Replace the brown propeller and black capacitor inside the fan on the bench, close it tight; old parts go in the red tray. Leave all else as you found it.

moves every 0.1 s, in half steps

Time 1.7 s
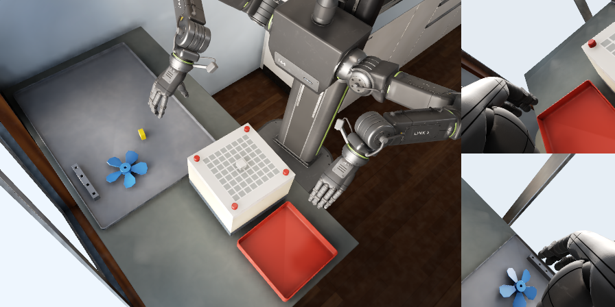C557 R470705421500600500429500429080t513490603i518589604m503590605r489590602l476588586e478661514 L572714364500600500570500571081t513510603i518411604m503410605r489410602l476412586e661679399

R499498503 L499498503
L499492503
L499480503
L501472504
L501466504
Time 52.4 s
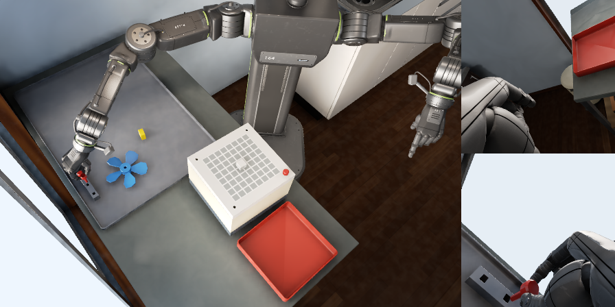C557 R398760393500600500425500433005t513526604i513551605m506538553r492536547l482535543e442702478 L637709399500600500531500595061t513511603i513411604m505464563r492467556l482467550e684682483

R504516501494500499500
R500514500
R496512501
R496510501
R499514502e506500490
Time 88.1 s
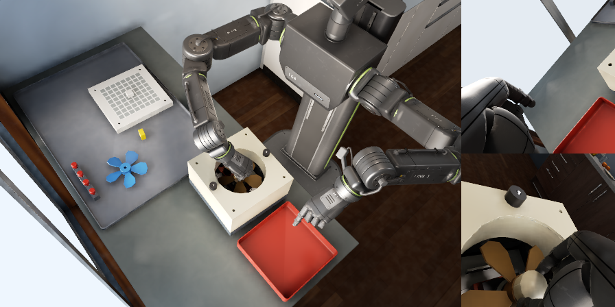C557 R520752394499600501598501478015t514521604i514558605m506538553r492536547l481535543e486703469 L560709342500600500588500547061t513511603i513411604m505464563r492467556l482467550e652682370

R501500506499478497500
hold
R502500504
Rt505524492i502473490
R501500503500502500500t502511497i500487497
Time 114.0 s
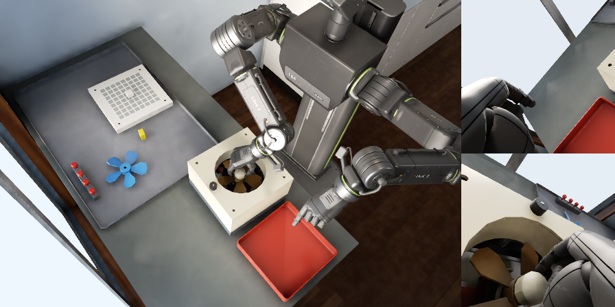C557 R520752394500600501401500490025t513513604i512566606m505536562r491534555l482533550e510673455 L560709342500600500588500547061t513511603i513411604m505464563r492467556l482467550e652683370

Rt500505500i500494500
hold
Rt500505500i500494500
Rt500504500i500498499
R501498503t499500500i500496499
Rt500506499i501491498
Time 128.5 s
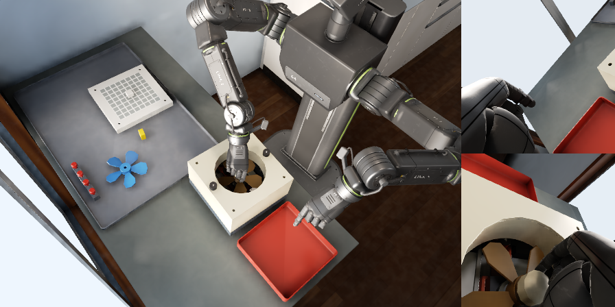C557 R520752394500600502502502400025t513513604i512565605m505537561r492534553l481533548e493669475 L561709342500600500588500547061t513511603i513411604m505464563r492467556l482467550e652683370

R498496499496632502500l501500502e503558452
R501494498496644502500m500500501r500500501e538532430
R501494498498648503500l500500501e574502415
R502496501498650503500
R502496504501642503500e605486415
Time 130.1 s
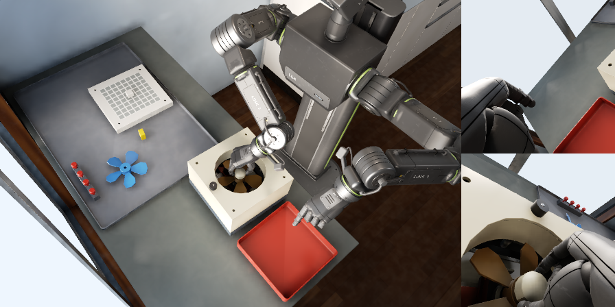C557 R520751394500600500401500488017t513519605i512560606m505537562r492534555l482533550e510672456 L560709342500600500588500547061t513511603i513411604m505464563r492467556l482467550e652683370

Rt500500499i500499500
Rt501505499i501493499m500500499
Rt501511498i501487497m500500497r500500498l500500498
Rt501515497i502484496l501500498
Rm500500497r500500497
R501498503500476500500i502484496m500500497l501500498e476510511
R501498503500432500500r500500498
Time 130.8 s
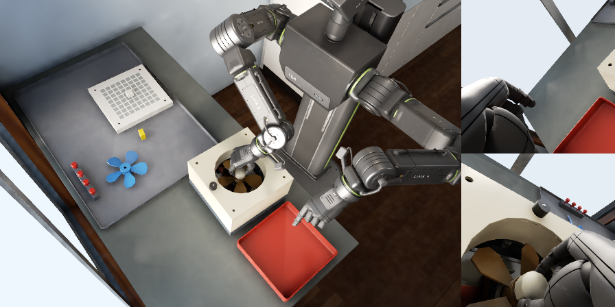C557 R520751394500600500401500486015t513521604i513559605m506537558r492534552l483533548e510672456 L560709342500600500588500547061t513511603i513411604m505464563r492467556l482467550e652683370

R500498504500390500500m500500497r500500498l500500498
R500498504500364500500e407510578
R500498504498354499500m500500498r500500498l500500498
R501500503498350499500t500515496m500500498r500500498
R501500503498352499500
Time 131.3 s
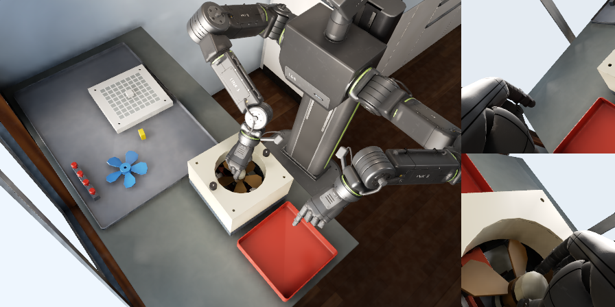C557 R520751394500600501445501416015t513520605i512559605m506537555r492534550l482533545e493675470 L560709342500600500588500547061t513511603i513411604m505464563r492467556l482467550e652683370

R501500506498358499500m500501498r500501498l500501499
R500500504498368499500
R499498502497376498500e461552532
R499498502497380498500
R499498502498376496500
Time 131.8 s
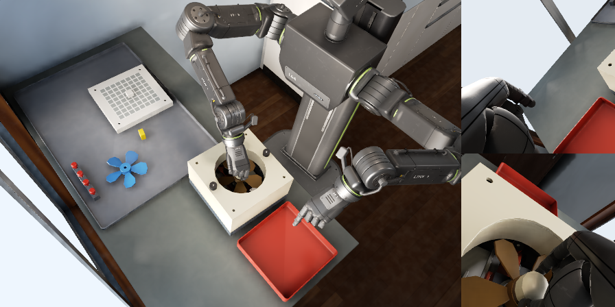C557 R520751394498600502540502408015t513521604i512559605m506538553r492535548l482534544e483683480 L560709342500600500588500547061t513511603i513411604m505464563r492467556l482467550e652683370

R499500502498366496500t501514497r500501499l500501499e486622474
R499500502499356494500
R502500501499350494500
R503498502500372493500e549550420
R503494502499416494500t498514496r499501500
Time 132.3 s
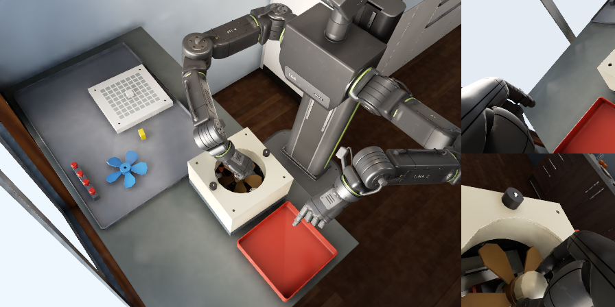C557 R520751394499600500597501476015t514520605i512559605m506538553r492535547l482535543e485703471 L560709342500600500588500547061t513511603i513411604m505464563r492467556l482467550e652683370

R502492504e523492467
R502490504e510488488
R501490503e506488494
R501492503
hold
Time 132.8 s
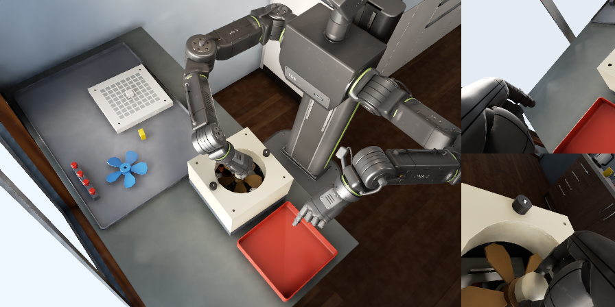C557 R520750394500600500599500487016t511520604i512558605m506538553r491536547l482535543e488701467 L560709342500600500588500547061t513511603i513411604m505464563r492467556l482467550e652683370

hold
hold
R500472504
R495448511t502515496
R480428530500506500500
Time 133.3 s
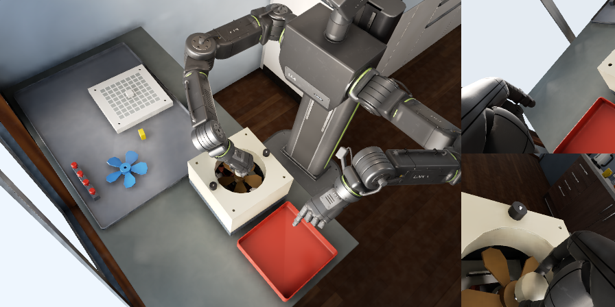C557 R520747394500600500599500487016t511520604i512559605m506538553r491536547l482535543e487699467 L560709342500600500588500547061t513511603i513411604m505464563r492467556l482467550e652683370

R465428554500514500500e464462563
R445446581500524500500e448464595
R432468601500530500500e442472620
R425488613501534498500
R423502619503536499500
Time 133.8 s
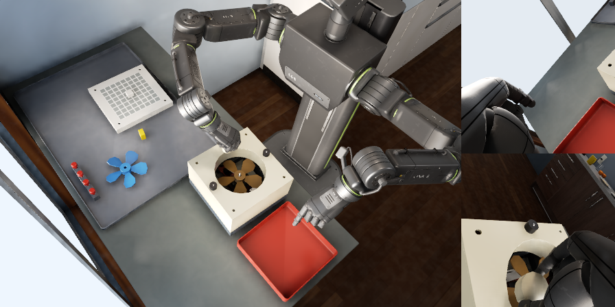C557 R508737411500600500595500470016t512520604i512559605m506538553r491536547l482535543e478693486 L560709342500600500588500547061t513511603i513411604m505464563r492467556l482467550e652683370

R425522616503534499500
R428542611502532501500e472520632
R435568601500528500500e482530617
R440586590500526500500e489538605
R448600581501522498500e495544585
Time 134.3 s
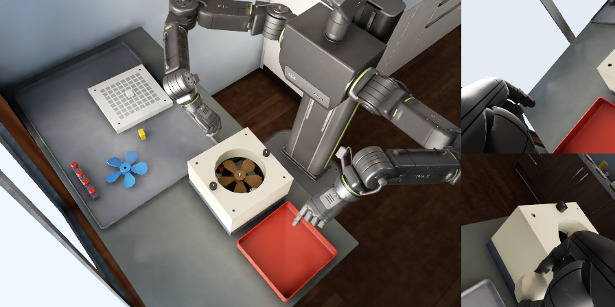C557 R495748431500600500587500451016t512520604i512559605m506538553r491536547l482535543e472697512 L560709343500600500588500547061t513511603i513411604m505464563r492467556l482467550e652683370

R451608576503522499500e500548578
R454612571502520501500e503544566
R459612564500520500500e505542558
R470598550
R482582531500508500500
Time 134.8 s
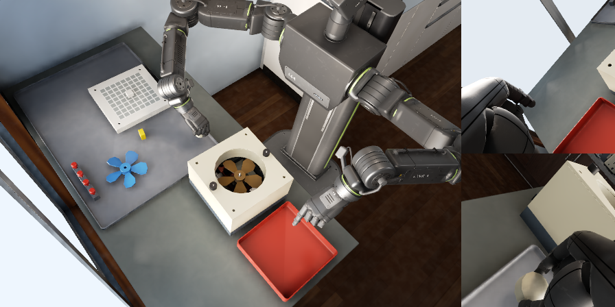C557 R486769443501600500580499440016t512520604i512559605m506538553r491536547l482535543e473706525 L560709343500600500588500547061t513511603i513411604m505464563r492467556l482467550e652683370

R492562516t503515496i502485496
R497550508
R501532503
hold
hold
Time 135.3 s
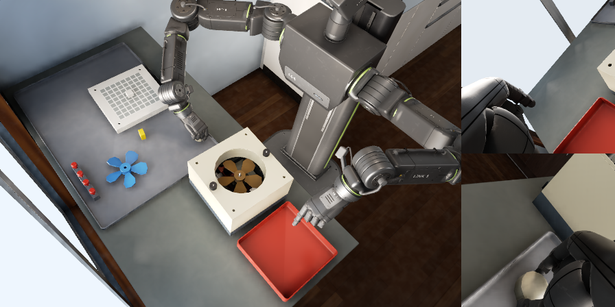C557 R486777445501600501580500440015t514520604i512559605m506538553r491536547l482535543e473710526 L560709343500600500588500547061t513511603i513411604m505464563r492467556l482467550e652683370

hold
hold
Rt500511497i502489497 Lt500497501i500502501
R502500501t500504499i501496499 L501496503t500492501i500508501
Rt500499500i500501500 Lt500489501i500511501
R501498503t500499500i500501500 L498498506t500488500i500512500
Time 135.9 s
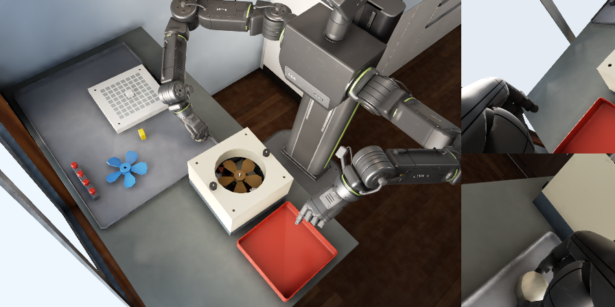C557 R486777445501600501580500440018t514518604i512560605m506538553r491536547l482535543e473710526 L560709343500600500588500547046t513501605i513422606m505464563r492467556l482467550e652683370

R501490503t500498500i500502500 L486510522500504500500t500489500
R499482502t500498500i500502500 L467524543500508500500t500495500e483486496
R500468500t500495500i500505500m500500501r500499501l500500501 L447540571500512500500t500498500e471480493
R500458500500502500500t500492500i500508500m500499505r500500503 L433548590500514500500t500488499i500511500m500500499r500500499l500500499e458472492
R495456504500510500500t499493500r500499505l501498504 L422554602500516500500t500499500i500503500r500499500l500501500e444470490
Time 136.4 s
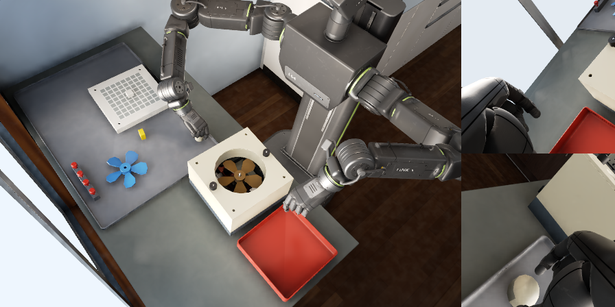C557 R486773444501600501579500439028t513512604i512567605m506537556r491536549l481535544e473708526 L552715353500600500591500541028t513488604i513432605m505464562r492467555l482467550e649680369

R487458506499520502500m500500505r500499503l501497504 L419558607500518500500t500492500i500510500e431468489
R477458509499534502500m500500505r501498504l500499504 L418560609502518501500t500503500i500498500e421468490
R471454512500544500500l500500503 L420558610502518501500e413468491
R467450514500550500500r500499502 L420558610501518503500e402470494
R465450513500552500500m500500501r500500502l501500502 L420558610501518503500e393474496
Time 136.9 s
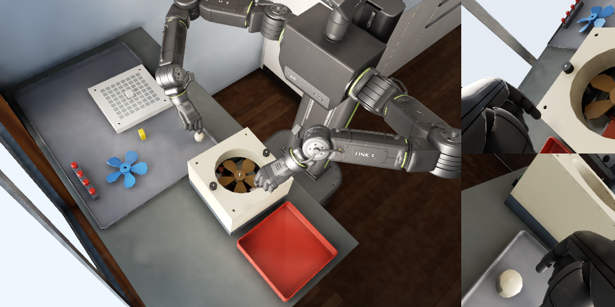C557 R480764446500600501562500421031t513509604i512569605m506537562r492533554l482533549e474705533 L535727374501600499595500530031t513490604i513431605m505464562r492466556l482468550e633674367

R465448513500552500500 L418560609501520503500l500499500e384482499
R465448513500552500500 L420566606502522501500e380492501
R465448513500552500500 L431582591502518501500e386508500
R465448513500552500500 L446598572e397526498
R466448512500552500500 L467598548r500501500e423538493
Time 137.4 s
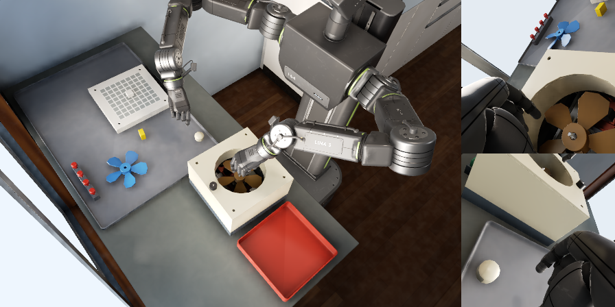C557 R473754449500600501530500405031t513509604i512569605m506537562r492534555l483533550e477701542 L521742392501600500598499519031t513491604i513431605m505464562r492466556l482467550e611672368

R466448512500552500500 L484586525e449542491
R466448512499552502500 L495556511
R466448512499552502500 L501530503
R468448513499552502500
R467448514500554500500
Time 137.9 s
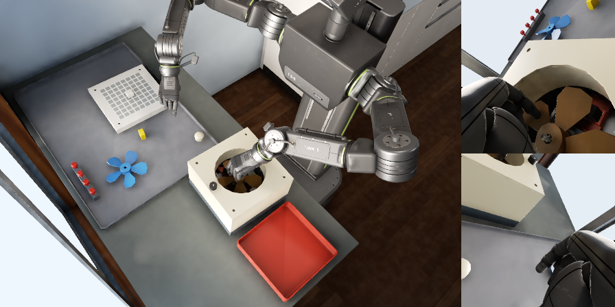C557 R466744451500600500494500400031t513509604i512569605m506537562r492534555l483533550e480699547 L520752394500600500598500519031t513491604i513431605m505464562r492467556l482467550e604678366

R465448513500554500500
R466448512502554501500
R466448512502552501500
R466448512502550501500
R472454510500546500500e500480496
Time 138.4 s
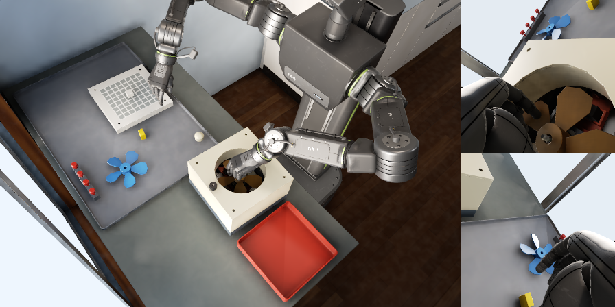C557 R459734454501600501459501409031t513509604i512569605m506537562r492534555l483533550e481697549 L520752394500600500598500519031t513491604i513431605m505464562r492467556l482467550e604678366

R477462509500538500500
R487474506499526502500
hold
R499494502
hold
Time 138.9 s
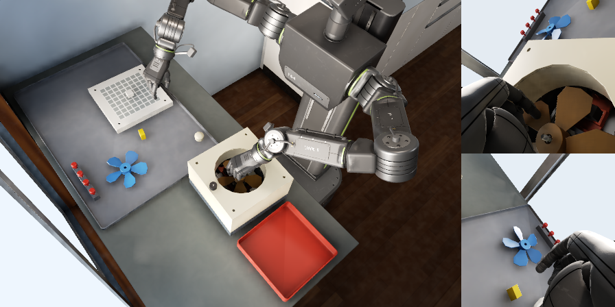C557 R456730455500600500447500415031t513509604i512569605m506537562r492534555l483533550e481694548 L520752394500600500598500519031t513491604i513431605m505464562r492467556l482467550e604678366

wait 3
R504498498
L504500498
hold
hold
R504498500
hold
hold
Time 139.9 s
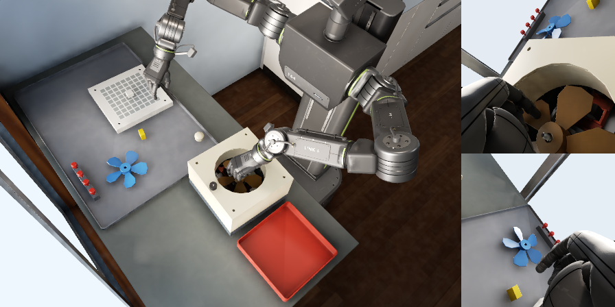C557 R456730454500600500447500415031t513509604i512569605m506537562r492534555l483533550e481694548 L520752394500600500598500519031t513491604i513431605m505464562r492467556l482467550e605678366

L503512502500502500500t500497500i500503500
L502524504t500491500i500508500
L502524504t500488500i500512500
Lt500489500i500511500
Lt500498500i500503500
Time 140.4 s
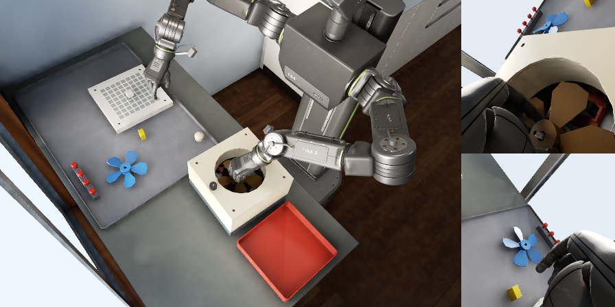C557 R456730454500600500447500415031t513509604i512569605m506537562r492534555l483533550e481694548 L520755394500600500598500518018t513482605i513439606m505464562r492467556l482467550e604680366

Lt501494498i501507498m500500499r500499498l500500498
Lt501488497i502513496m500500497r500500497
Lt501487497l501500498
Lt501486497i501515497m500500497r500500498l501499498
L503496502m501500497r500500498
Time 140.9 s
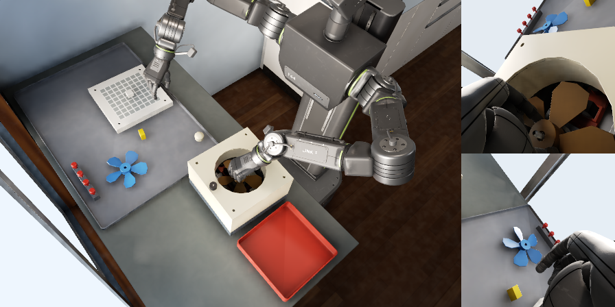C557 R456730454500600500447500415031t513509604i512569605m506537562r492534555l483533550e481694548 L520755394500600500598500518017t513481604i513440605m505464558r492466552l482466547e604680366

L503470502r500500498l500500498
L504438498i502515496m500500497r500500498l500500498
L508400491e537444517
L518382476m500500498r500500498l500500498e554442516
L537402443e579466506
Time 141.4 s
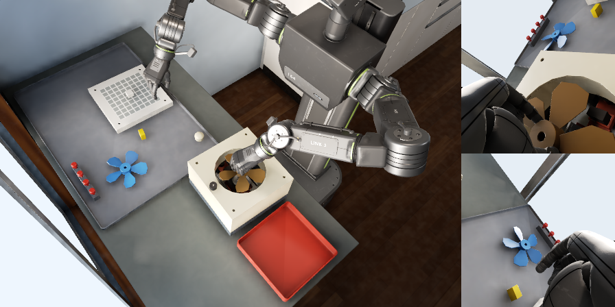C557 R456730455500600500447500415031t513509604i512569605m506537562r492534555l483533550e481694548 L521741392500600500598500518017t513481604i513441605m505464554r492466549l482466545e609673367

L555438407500502500500i502514496m500499498r500499498l500499498e598500492
L570472381e611540479
L577488369e612562477
L581498367e605566485
L581502367r500499499e593562493
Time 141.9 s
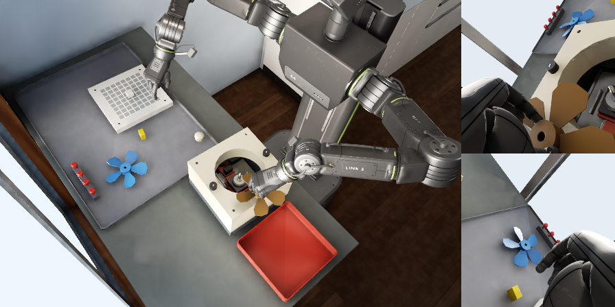C557 R456730454500600500447500415031t513509604i512569605m506537562r492534555l483533550e481694548 L534735369500600500598500517017t513481604i513441605m505463553r492465548l482465543e630679365

L579516370500502500500e579556499
L576536375e562554500
L569564385
L562588397e535562497
L554608409
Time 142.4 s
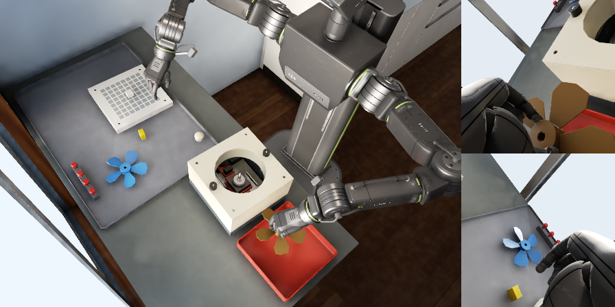C557 R456730454500600500447500415031t513509604i512569605m506537562r492534555l483533550e481694548 L548746345500600501599500516017t513481604i513441605m505463553r492465547l482465543e643691364

R502500501 L549618420
L542610434
L534592448
L522560466
hold
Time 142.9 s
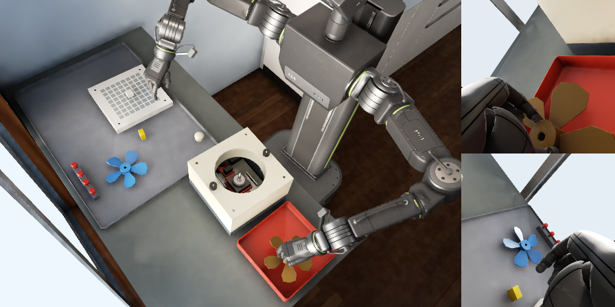C557 R456730454500600500447500415031t513509604i512569605m506537562r492534555l483533550e481694548 L555764334500600501599500516017t513481604i513441605m505463553r492465547l482465543e644700363

L506510494
hold
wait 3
L499498502
L498498503
hold
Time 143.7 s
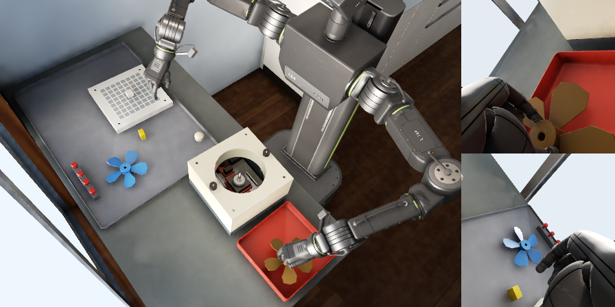C557 R456730454500600500447500415031t513509604i512569605m506537562r492534555l483533550e481694548 L555765333500600500599500517017t513481604i513441605m505463553r492465547l482465543e644700363

hold
hold
hold
L501516506
L505532508
L503544509
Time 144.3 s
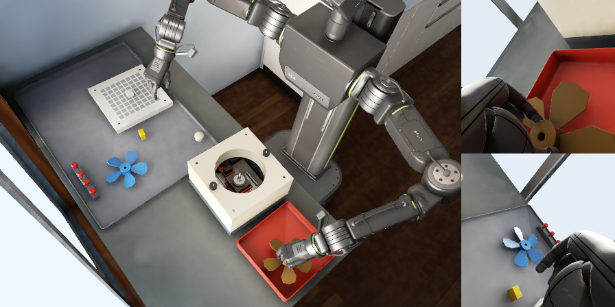C557 R456730454500600500447500415031t513509604i512569605m506537562r492534555l483533550e481694548 L555768334500600500599500517017t513481604i513441605m505463553r492465547l482465543e643701363

L503542509
L503538509
L505532508
L503522507e494502498
Le494498498
